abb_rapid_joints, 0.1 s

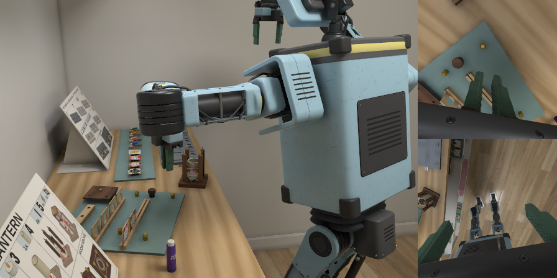R joints 135 23 -80 81 119 -115 67, 417 -113 491, 0 0 -100, 0 -100 0, 110. L joints 76 93 -73 131 86 -82 -53, 292 421 136, 0 -1 -100, -100 1 0, 14. Torso joints 499. Base. Camera -634 963 578, 76 -57 -31, -60 -80 1
T_ROB_R: MoveAbsJ [134.7,22.9,-80.4,80.9,118.5,-114.7,67.1], vmax, fine, tool0;
T_ROB_R: g_MoveTo 110.0;
T_ROB_L: MoveAbsJ [76.3,93.3,-72.7,130.7,85.9,-82.3,-52.6], vmax, fine, tool0;
T_ROB_L: g_MoveTo 14.3;
Set_torso [498.8];
Set_base [0.0,0.0,0.0];

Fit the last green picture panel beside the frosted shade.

T_ROB_L: MoveAbsJ [75.0,98.4,-73.6,129.7,86.5,-79.1,-48.8], vmax, fine, tool0;
Set_base [-0.1,0.0,0.0];
